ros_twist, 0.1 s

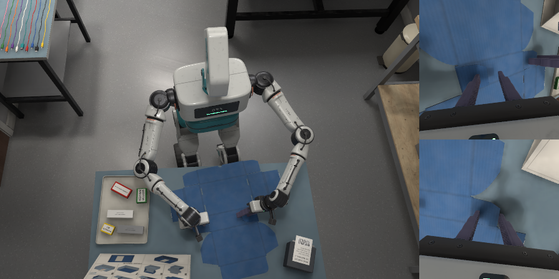R 576 -183 22, 0 9 -100, -2 -100 -9, 52. L 577 45 35, 0 -49 -87, -1 -87 49, 50. Base. Camera 814 -216 1654, -37 11 -92, 22 98 2

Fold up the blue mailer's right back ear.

right_twist: {linear: {x: 0.004, y: 0.025, z: 0.069}, angular: {x: 0.01, y: 0.02, z: 0.02}}
right_gripper: {position: 0.050}
left_twist: {linear: {x: 0.000, y: 0.000, z: 0.000}, angular: {x: 0.00, y: 0.00, z: 0.00}}
left_gripper: {position: 0.051}
cmd_vel: {linear: {x: 0.000, y: 0.000}, angular: {z: 0.00}}
